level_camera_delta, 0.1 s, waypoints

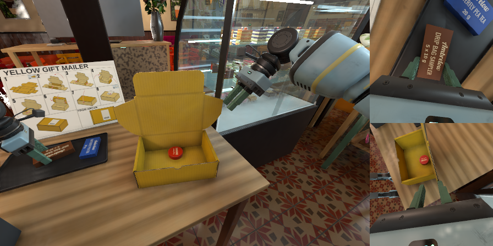R 148 214 432, -59 80 -6, -9 0 100, 32. L -502 385 360, 18 97 15, 68 -1 -74, 57. Base. Camera 406, 0 56 83, 100 0 0

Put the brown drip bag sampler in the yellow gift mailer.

R500499500 L500500500500499500497 B500501500
